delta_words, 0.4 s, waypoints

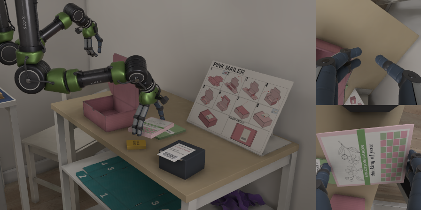R -28 561 1304, 1 100 0, -60 0 -80, 126, tips 0 -78 143, 12 74 146, -12 74 146. L -303 419 1884, 20 97 14, 48 -22 85, 25, tips 0 22 145, 12 -20 147, -12 -21 147. Base. Camera 1481, 0 35 94, 100 0 0

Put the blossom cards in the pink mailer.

R left 70 up 10 away 80 ccw 32 close 5t500511504i500491503m500492503 L tipaway 0 open 1t500500500i500500500m500500500 B500500500
